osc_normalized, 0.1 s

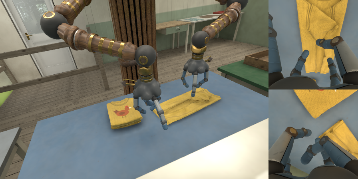R 605 -247 127, -6 1 -100, -8 100 1, 22, tips 0 -21 179, -26 0 113, 0 21 179, -139 0 161. L 512 116 102, 0 0 -100, 65 76 0, 38, tips 0 25 179, 140 0 163, 0 -33 181, -90 0 185. Base. Camera 1087 -455 586, -81 25 -54, 36 93 -11

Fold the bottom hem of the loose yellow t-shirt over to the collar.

[-0.016, -0.043, 0.000, 0.001, 0.000, -0.013, 0.77, 0.000, 0.000, 0.000, 0.000, 0.000, 0.000, 0.000, 0.000, 0.000, 0.000, 0.000, 0.000, 0.007, -0.041, -0.003, 0.002, 0.001, -0.015, 0.69, 0.000, 0.000, 0.000, 0.000, 0.000, 0.000, 0.000, 0.015, -0.002, 0.025, 0.000, 0.004, 0.002, 0.011, 0.014]
